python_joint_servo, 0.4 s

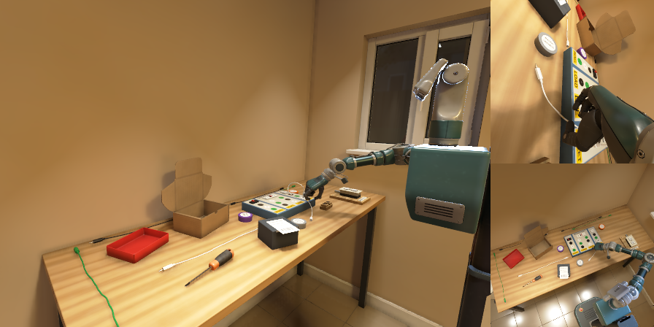R joints 89 64 -102 105 83 -37 -24, 570 -209 65, 28 -15 -95, 49 87 1, 12, tips 17 28 106, 18 67 108, 6 43 74, -10 40 66, -21 39 60. Torso joints 672. Base. Camera -18 919 453, 68 -71 -16, -72 -69 2
arm.servo_j([1.553, 1.124, -1.778, 1.825, 1.453, -0.642, -0.423])
arm.gripper.move(0.012)
arm.move_thumb(0.017, 0.028, 0.106)
arm.move_index(0.018, 0.067, 0.108)
arm.move_middle(0.006, 0.043, 0.074)
arm.move_ring(-0.010, 0.040, 0.066)
arm.move_little(-0.021, 0.039, 0.060)
torso.move(0.672)
base.move(0.000, 0.000, 0.000)

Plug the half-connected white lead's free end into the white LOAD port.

arm.servo_j([1.530, 1.080, -1.751, 1.753, 1.635, -0.718, -0.303])
arm.gripper.move(0.013)
arm.move_thumb(0.017, 0.027, 0.106)
arm.move_index(0.017, 0.066, 0.108)
